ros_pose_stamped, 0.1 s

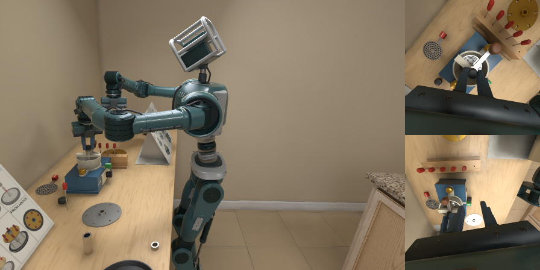R 430 3 259, -4 17 -99, -97 -24 0, 36. L 519 111 181, 13 -23 -96, -87 -50 0, 20. Base. Camera 138 1088 606, -11 -94 -33, -99 9 8
right_pose: {position: {x: 0.4304, y: 0.0026, z: 0.2593}, orientation: {x: -0.786, y: 0.613, z: 0.068, w: 0.054}}
right_gripper: {position: 0.0364}
left_pose: {position: {x: 0.5192, y: 0.1113, z: 0.1810}, orientation: {x: 0.859, y: -0.495, z: 0.114, w: 0.068}}
left_gripper: {position: 0.0205}
base: {forward: 0.0000, left: 0.0000, turn_left: 0.000}

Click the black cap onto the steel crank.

right_pose: {position: {x: 0.4300, y: 0.0025, z: 0.2592}, orientation: {x: -0.786, y: 0.613, z: 0.068, w: 0.054}}
left_pose: {position: {x: 0.5195, y: 0.1119, z: 0.1736}, orientation: {x: 0.859, y: -0.495, z: 0.114, w: 0.067}}
left_gripper: {position: 0.0000}
base: {forward: 0.0000, left: -0.0001, turn_left: 0.000}
